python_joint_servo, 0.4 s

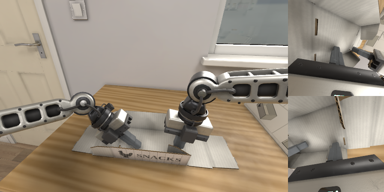R joints 108 35 -108 108 -75 69 -106, 411 -83 808, 0 17 -99, -9 -98 -17, 0. L joints 78 44 -85 102 -68 53 -138, 437 38 795, -3 -71 -70, -7 -70 71, 0. Torso joints 243. Base. Camera 129 4 1143, 88 3 -48, 4 -100 0
right.servo_j([1.877, 0.609, -1.886, 1.882, -1.306, 1.208, -1.851])
right.gripper.move(0.000)
left.servo_j([1.362, 0.776, -1.479, 1.779, -1.193, 0.930, -2.410])
left.gripper.move(0.000)
torso.move(0.243)
base.move(0.000, 0.000, 0.000)

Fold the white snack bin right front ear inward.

right.servo_j([1.867, 0.588, -1.879, 1.896, -1.296, 1.203, -1.823])
left.servo_j([1.351, 0.762, -1.496, 1.761, -1.214, 0.926, -2.409])
torso.move(0.242)
